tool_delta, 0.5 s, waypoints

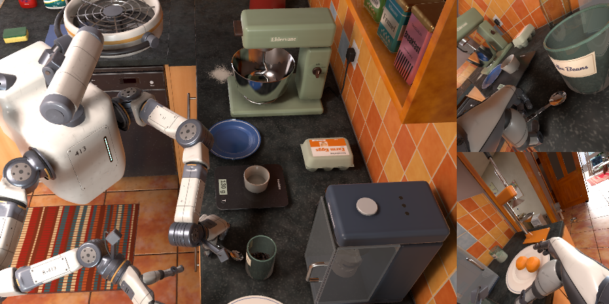R -98 960 429, 91 37 18, 19 1 -98, 96, tips 15 -12 123, 21 106 124, 4 106 125, -13 107 122, -28 104 102. L -24 1109 638, 2 100 3, -56 3 -82, 15, tips 17 -26 107, 17 -68 108, 6 -43 75, -10 -40 67, -21 -39 60. Camera 1112, 1 75 67, 100 -1 0

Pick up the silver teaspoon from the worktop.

R500500500t500500500 L501500513500500500500t500500500i500502499m500500499r500500499l500500500
